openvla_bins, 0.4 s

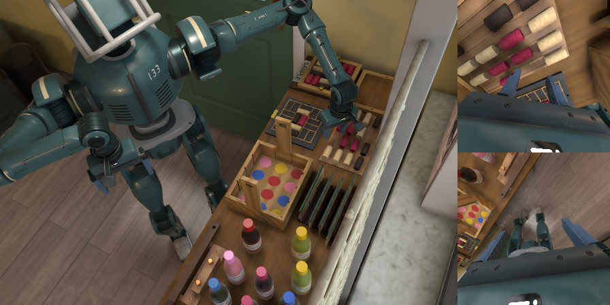R -257 68 1050, 13 55 82, -90 42 -13, 110. L 355 -67 1392, 8 52 85, -94 33 -12, 51. Base. Camera 1221, -13 -55 -82

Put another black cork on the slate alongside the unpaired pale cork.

128 128 128 128 128 128 255 153 158 104 120 99 75 119 128 128 128
